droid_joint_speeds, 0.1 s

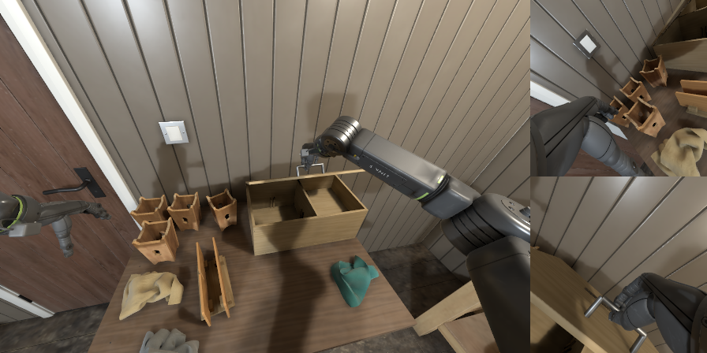R joints 86 34 -71 88 -123 70 -140, 651 -105 323, 15 4 -99, 96 24 16, 0, tips 12 33 104, 17 45 105, 3 44 105, -10 48 102, -24 46 92. L joints -59 72 79 128 81 -75 21, 377 426 298, 0 0 -100, -100 0 0, 81, tips 13 10 103, 18 -89 104, 3 -90 105, -11 -90 102, -24 -88 86. Torso joints 756. Base. Head 3 35. Camera 142 6 642, 81 4 -58, 5 -100 0

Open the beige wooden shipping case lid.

[0.34, -0.25, -0.22, -0.60, 0.36, -0.07, -0.26, 1.00, 0.000, 0.000, 0.000, 0.000, 0.000, 0.000, 0.003, 0.005, 0.011, 0.000, 0.000, 0.000, 0.000, 0.000, 0.000, 0.02, 0.02, 0.03, -0.01, 0.03, -0.04, 0.00, 0.00, 0.000, 0.000, 0.000, 0.000, 0.000, 0.000, 0.000, 0.000, 0.000, 0.000, 0.000, 0.000, 0.000, 0.000, 0.000, -0.015, 0.000, 0.000, 0.00, 0.00, 0.00]
